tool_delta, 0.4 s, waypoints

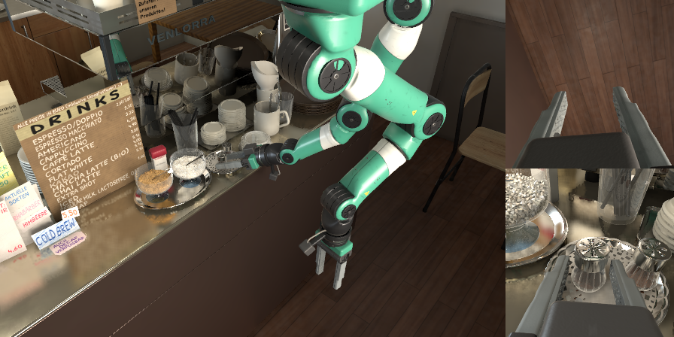R -102 859 1161, -86 39 33, 36 0 93, 41. L 177 876 711, 0 100 0, 63 0 -78, 47. Base. Camera 1838, 0 61 79, 100 1 0

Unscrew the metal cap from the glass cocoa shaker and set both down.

R500500500500499500460 L500500500 B500500500
